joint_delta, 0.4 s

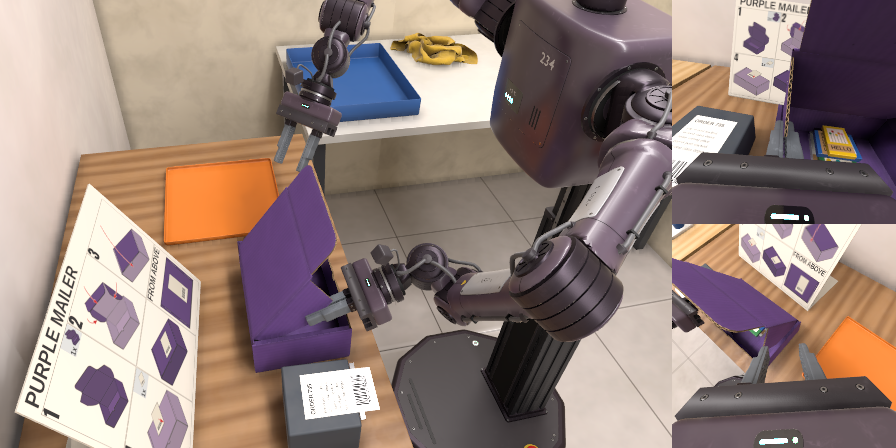R joints 120 55 -125 120 -37 -4 -72, 524 -118 231, 45 42 -79, 70 -72 2, 42. L joints 78 39 -142 111 68 -65 -111, 537 167 114, 94 3 -34, 5 -100 3, 2. Torso joints 814. Base. Camera 654 729 816, -19 -73 -65, -97 23 3

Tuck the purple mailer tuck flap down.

R510429554374447699364500 L500501502500495500502499 B500500500
